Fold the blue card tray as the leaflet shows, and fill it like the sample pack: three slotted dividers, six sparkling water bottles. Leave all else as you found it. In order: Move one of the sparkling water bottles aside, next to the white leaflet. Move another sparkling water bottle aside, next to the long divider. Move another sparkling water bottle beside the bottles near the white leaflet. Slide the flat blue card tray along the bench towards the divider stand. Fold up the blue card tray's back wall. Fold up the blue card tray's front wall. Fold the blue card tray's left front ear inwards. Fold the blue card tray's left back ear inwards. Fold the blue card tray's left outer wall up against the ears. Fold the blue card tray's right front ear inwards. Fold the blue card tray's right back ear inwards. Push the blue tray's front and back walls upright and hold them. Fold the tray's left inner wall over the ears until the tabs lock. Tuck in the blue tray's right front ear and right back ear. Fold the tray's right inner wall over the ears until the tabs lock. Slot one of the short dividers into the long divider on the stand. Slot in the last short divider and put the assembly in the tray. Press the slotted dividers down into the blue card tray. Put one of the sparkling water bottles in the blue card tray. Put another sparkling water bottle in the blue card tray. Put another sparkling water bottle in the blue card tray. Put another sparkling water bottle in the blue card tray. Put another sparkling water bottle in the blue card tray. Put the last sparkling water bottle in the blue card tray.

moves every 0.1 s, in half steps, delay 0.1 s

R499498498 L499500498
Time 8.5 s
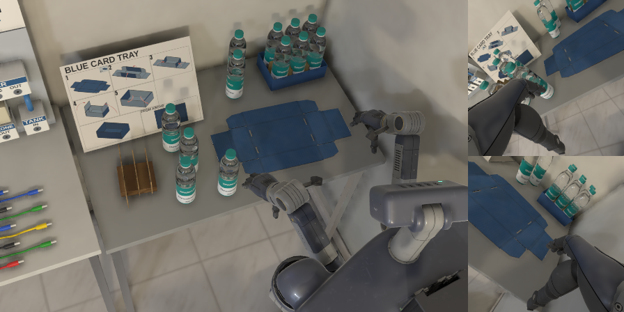C557 R630882511500600500456500590096t515488623i521606624m504606625r487607622l472604602e647887438 L546874449500600500544500410096t515512623i521394624m504394625r487393622l472396602e594876386

L499498498
L500494503502500499500
L501490509506500498500
L500484517509502496500e492500513
L500476524513502494500e486498522
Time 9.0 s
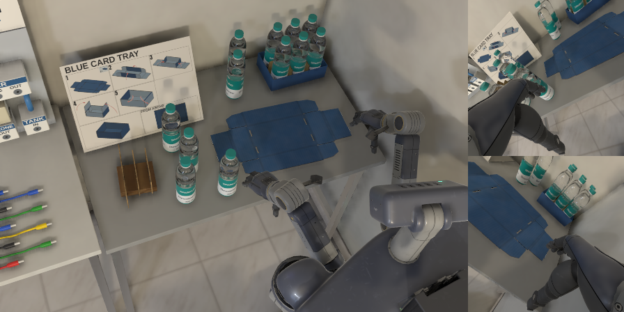C557 R630882511500600500456500590096t515488623i521606624m504606625r487607622l472604602e647887438 L546873451501600502544501410096t515512623i521394624m504394625r487393622l472396602e595875387

L499470530515502494500e484496526
L499462537519502492500e483494532
L498454543520502491500e479492537
L495444545523504491500e473490541
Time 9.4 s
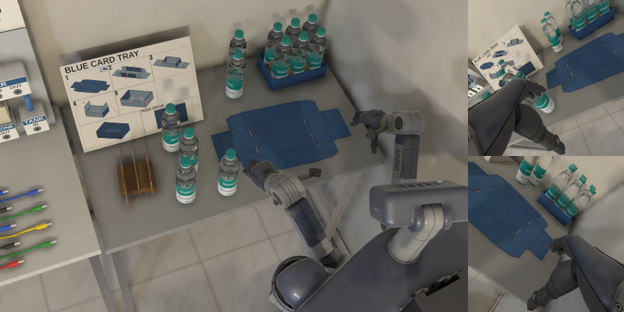C557 R630882511500600500456500590096t515488623i521606624m504606625r487607622l472604602e647887438 L546866459506599513543509410096t515512623i521394624m504394625r487393622l472396602e591874393

L493436546527504490500e467490540
L492430547529506492500e461490542
L489422547530506494500e453488545
L487416544530506494500e447488547
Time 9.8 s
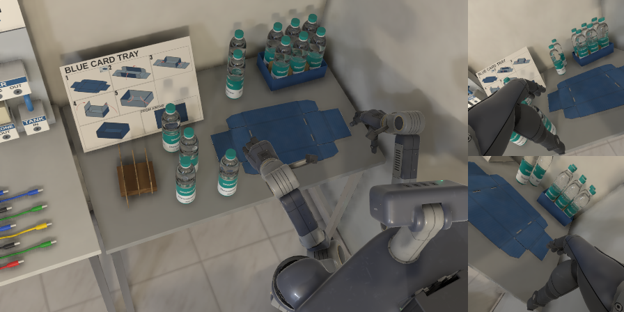C557 R630881511500600500456500590096t515488623i521606624m504606625r487607622l472604602e647887438 L545852470513594531541524412096t515512623i521394624m504394625r487393622l472396602e584872402

L483412539530508494500e441486544
L481412533529510496500e431486541
L482410527528510498500e424486539
R499498496 L481414521526512499500e418484533
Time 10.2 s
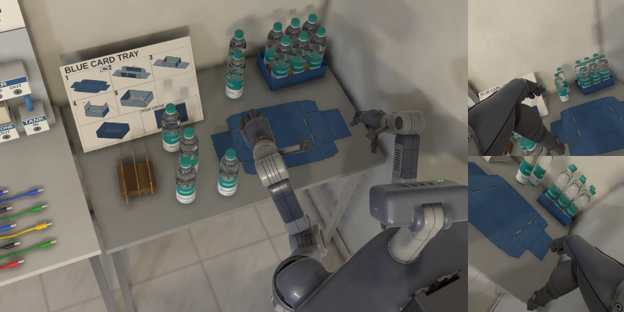C557 R630882511500600500456500590096t515488623i521606624m504606625r487607622l472604602e647887438 L542833481518585550536542417096t515512623i521394624m504394625r487393622l472396602e571868412

L480418517523512501500e414482527
L480426509518512502500e408482519
L481438504514512502500e402482510
L480448499510512503500e398482501
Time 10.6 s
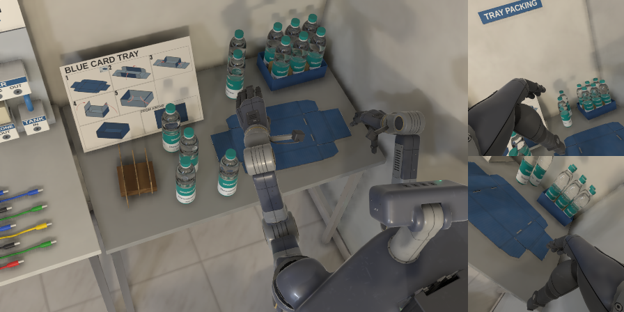C557 R630881511500600500456500590096t515488623i521606624m504606625r487607622l472604602e647887438 L538814486522576561528555422096t515512623i521394624m504394625r487393622l472396602e551864419

L481456494507514507500e398476494
L485462489502516513500e396468488
L486470483496516522500e395456483
L483482480490514527500e397452475
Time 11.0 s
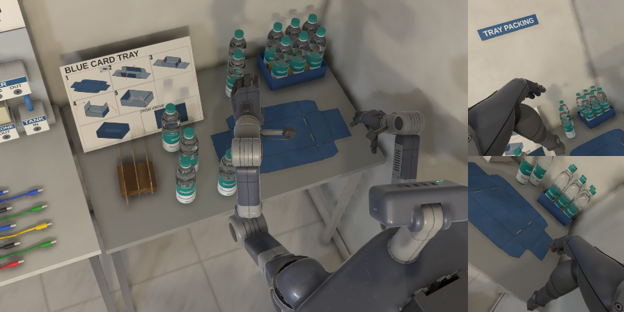C557 R630882511500600500456500590096t515488623i521606624m504606625r487607622l472604602e647887438 L534804485524575562516560422096t515512623i521394624m504394625r487393622l472396602e528857417

L477498477486512525500e400450463
L468510476482510523500e409454454
L462522473478506521500e416452447
L458530471474502518500e421452441
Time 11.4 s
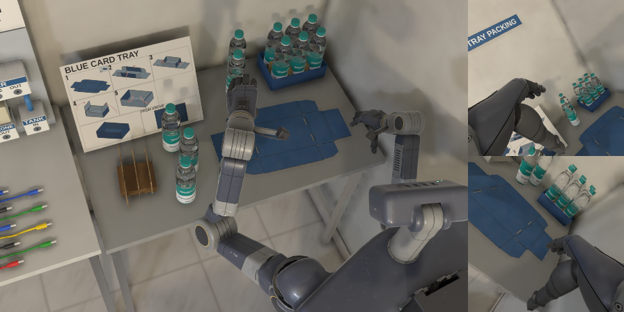C557 R630881511500600500456500590096t515488623i521606624m504606625r487607622l472604602e647887438 L529804480513585551497552415096t515512623i521394624m504394625r487393622l472396602e506846409

L453536467472500515500e432452438
L449538465471498511500e441454437
L447538464473496507500e451460437
L448536461473494504500e459462438
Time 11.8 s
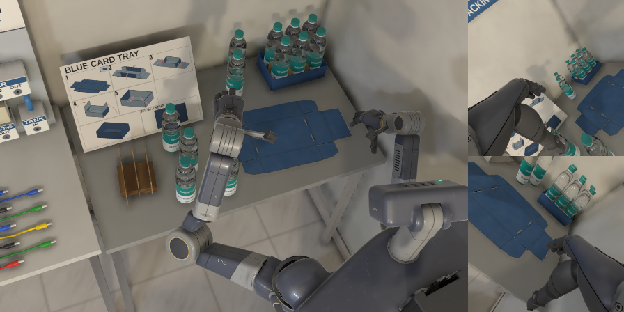C557 R630881511500600500456500590096t515488623i521606624m504606625r487607622l472604602e647887438 L518812473503595531492531405096t515512623i521394624m504394625r487393622l472396602e490836395

L451534461475494503500e468462444
L455530461477492502500e475468451
L462526463481492501500e482474457
L467522467483494500500e485476462
